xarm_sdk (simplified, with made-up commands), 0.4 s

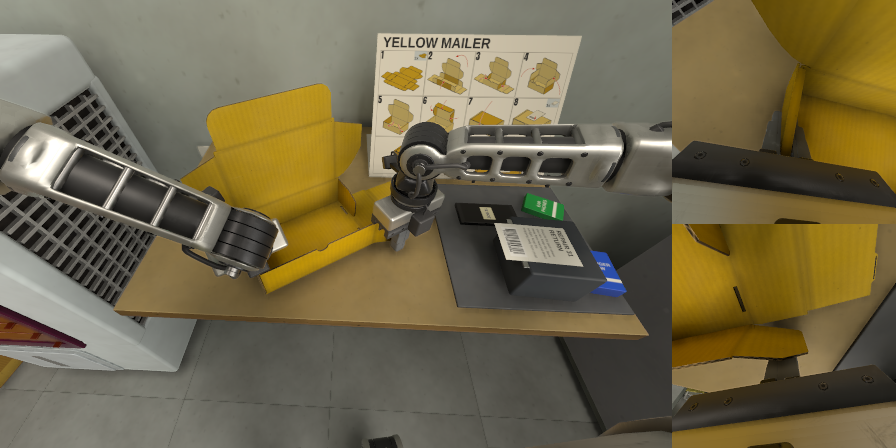R 414 -160 18, -1 0 -100, 41 -91 0, 0. L 423 122 22, 52 22 -83, 41 -91 1, 9. Base. Head -6 50. Camera 115 -9 448, 64 -7 -77, -11 -99 0
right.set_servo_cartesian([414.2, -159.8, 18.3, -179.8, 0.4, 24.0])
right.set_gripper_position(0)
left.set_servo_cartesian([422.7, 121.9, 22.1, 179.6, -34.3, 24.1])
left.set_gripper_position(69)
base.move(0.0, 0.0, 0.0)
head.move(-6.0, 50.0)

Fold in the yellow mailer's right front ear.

right.set_servo_cartesian([469.8, -143.0, 17.9, -179.9, 0.3, 24.1])
left.set_servo_cartesian([422.4, 125.3, 10.4, 180.1, -36.3, 24.2])
left.set_gripper_position(0)
head.move(-6.1, 50.0)
